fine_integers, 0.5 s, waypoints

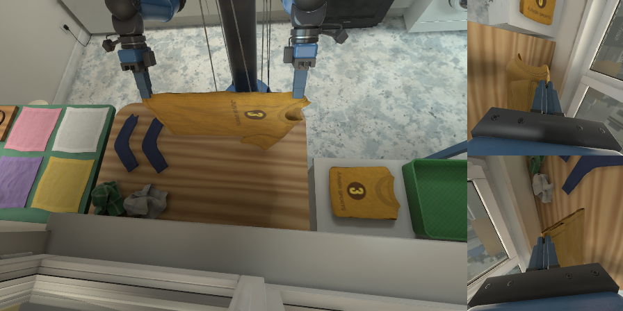R 464 -226 521, 64 0 -77, -77 1 -64, 4. L 470 218 521, 64 -1 -77, 77 -1 64, 4. Base. Camera 821 124 1028, -31 -13 -94, -6 99 -12
46418,-22600,52124,-18104,18234,-6624,353,47014,21789,52079,18279,18070,6502,360,0,0,0

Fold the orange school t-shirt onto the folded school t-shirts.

47368,-22608,51313,-18171,18318,-6538,3,47966,21765,51373,18353,18154,6431,13,6,76,2
